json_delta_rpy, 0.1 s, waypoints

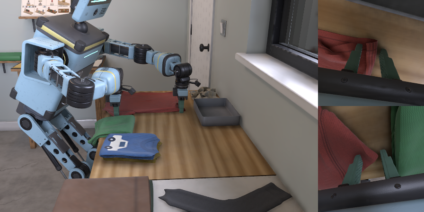R 346 -143 15, -1 4 -100, 26 -96 -4, 36. L 640 13 13, -3 4 -100, 27 -96 -5, 34. Base. Camera 847 -1462 602, -20 91 -36, 98 21 0

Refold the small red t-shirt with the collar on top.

{"right": {"position": {"x": 0.2, "y": -0.1, "z": -2.8}, "rotation": {"roll": -0.5, "pitch": 0.2, "yaw": 0.1}}, "left": {"position": {"x": 0.1, "y": 0.0, "z": -4.0}, "rotation": {"roll": 0.0, "pitch": 0.3, "yaw": -0.1}}}
